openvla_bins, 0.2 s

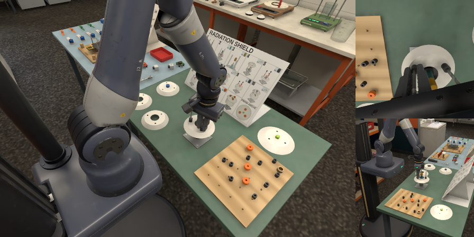R 91 28 718, -2 70 72, -81 -43 39, 13. Base. Camera 644, 2 -69 -72

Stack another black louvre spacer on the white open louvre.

128 128 128 128 128 128 20 128 128 128
